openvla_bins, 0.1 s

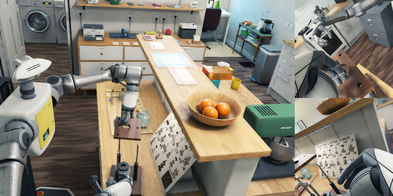R -122 318 1021, -32 -1 95, 95 -9 31, 19, tips 16 33 134, 25 69 135, 6 68 135, -11 69 131. L -108 109 1300, -9 85 52, 7 -51 86, 44, tips 14 -20 134, 26 -80 135, 7 -79 135, -11 -47 60. Base. Camera 1888, 8 -86 -50

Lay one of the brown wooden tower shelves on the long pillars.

128 128 128 128 128 128 47 128 128 128 128 128 128 128 128 128 128 128 128 130 138 122 128 128 128 72 128 128 127 128 128 128 128 128 128 128 128 128 128 128 128
